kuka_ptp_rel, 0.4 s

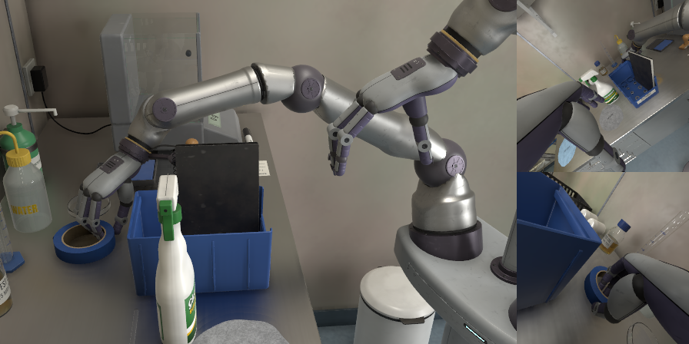R joints 5 51 47 7 39 -38, 744 -311 24, 16 6 -98, 92 36 17, 20, tips 17 31 137, 24 69 138, 6 66 138, -13 65 134. L joints -48 6 93 -31 63 31, 407 66 298, 0 0 -100, -93 36 0, 106, tips 17 12 136, 28 -115 137, 6 -116 138, -18 -116 134. Camera 840 607 643, -36 -80 -48, -91 41 1

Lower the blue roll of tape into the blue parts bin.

R: GRIP(19.3)
R: SET_thumb({thumb_x 0.0, thumb_y -2.2, thumb_z 0.0})
R: SET_index({index_x -0.3, index_y 2.5, index_z 0.2})
R: SET_middle({middle_x 0.0, middle_y -6.4, middle_z 0.0})
R: SET_ring({ring_x -0.3, ring_y 2.5, ring_z 0.1})
